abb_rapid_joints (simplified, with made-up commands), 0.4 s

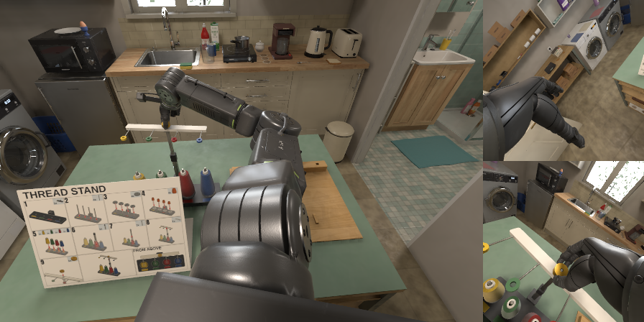R joints -21 71 36 87 49 -70 58, 426 -673 310, 23 9 -97, 40 -92 1, 19, tips 12 24 104, 20 55 105, 5 56 105, -8 35 47, -18 35 43. L joints -19 138 54 114 109 -71 60, 447 158 581, 0 0 -100, -100 0 0, 81, tips 13 10 103, 18 -89 104, 3 -90 105, -11 -90 102, -24 -88 86. Torso joints 928. Base. Head -80 42. Camera 67 -84 725, 13 -73 -67, -98 -17 0
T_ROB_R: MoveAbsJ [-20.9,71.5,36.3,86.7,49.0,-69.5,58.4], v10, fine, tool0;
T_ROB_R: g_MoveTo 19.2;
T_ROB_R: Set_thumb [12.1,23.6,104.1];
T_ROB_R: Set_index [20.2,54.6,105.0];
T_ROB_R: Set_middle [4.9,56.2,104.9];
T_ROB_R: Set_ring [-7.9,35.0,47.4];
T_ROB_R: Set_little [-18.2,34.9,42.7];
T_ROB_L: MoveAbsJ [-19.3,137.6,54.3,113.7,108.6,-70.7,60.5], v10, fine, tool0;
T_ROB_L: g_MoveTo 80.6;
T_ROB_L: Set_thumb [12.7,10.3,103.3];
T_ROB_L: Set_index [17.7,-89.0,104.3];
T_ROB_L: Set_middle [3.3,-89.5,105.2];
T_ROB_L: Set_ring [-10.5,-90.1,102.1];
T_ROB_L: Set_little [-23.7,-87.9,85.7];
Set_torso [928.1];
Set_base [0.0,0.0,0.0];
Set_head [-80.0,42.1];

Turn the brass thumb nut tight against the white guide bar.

T_ROB_R: MoveAbsJ [-23.5,72.0,35.4,90.8,41.8,-72.8,82.4], v50, fine, tool0;
T_ROB_R: g_MoveTo 4.4;
T_ROB_R: Set_thumb [15.1,43.9,97.1];
T_ROB_R: Set_index [18.5,46.2,102.3];
T_ROB_R: Set_middle [4.6,45.8,101.4];
T_ROB_R: Set_ring [-8.5,35.5,46.9];
T_ROB_R: Set_little [-17.9,34.8,42.6];
T_ROB_L: MoveAbsJ [-19.3,137.6,54.3,113.9,108.6,-70.6,60.6], v10, fine, tool0;
Set_base [0.1,0.1,0.0];
